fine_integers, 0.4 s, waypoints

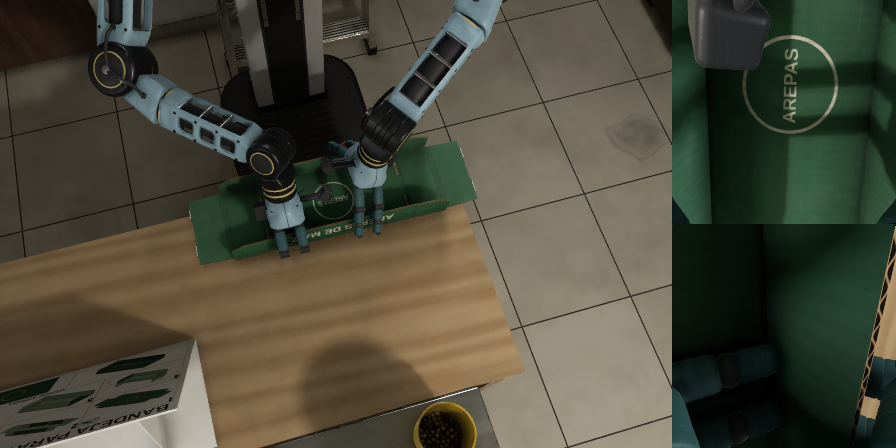R 599 -123 3, 51 -1 -86, 86 -1 52, 2, tips 19 -9 105, 19 9 107, -19 8 107, -19 -8 103. L 525 13 43, 0 -26 -97, -100 -1 0, 112, tips 18 94 113, 19 -94 113, -19 -94 113, -19 94 113. Base. Camera 997 -146 1165, -34 9 -93, 26 96 0
59894,-12280,284,19278,19023,5283,156,1862,-894,10487,1857,882,10662,-1857,835,10706,-1857,-833,10330,52464,1294,4252,20868,-20756,2798,11170,1822,9437,11278,1857,-9443,11276,-1857,-9438,11278,-1857,9383,11321,0,0,0

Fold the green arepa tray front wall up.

59985,-12250,245,18941,18817,5631,864,1862,-1189,10486,1857,1142,10664,-1857,1093,10709,-1857,-1129,10331,52587,1301,4115,20798,-20810,2804,11170,1822,9442,11272,1857,-9438,11283,-1857,-9343,11300,-1857,9754,10928,-20,-1,0
